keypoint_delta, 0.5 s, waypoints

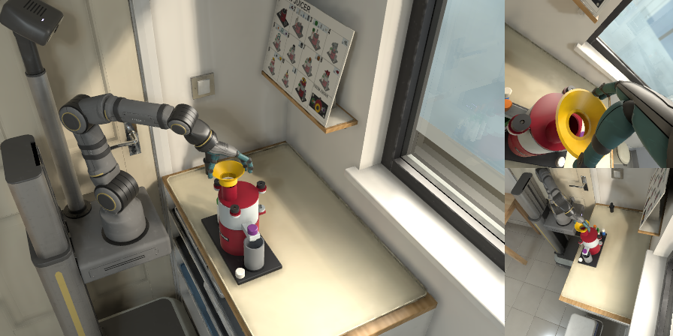R -74 863 1075, 0 100 0, 99 0 11, 81, tips -5 -8 100, 20 90 102, 3 103 97. Base. Camera 1177, 0 62 78, 100 0 0

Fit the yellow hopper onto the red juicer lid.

R501505495504501513495500513t503516503i498486503m500500500 B500500500
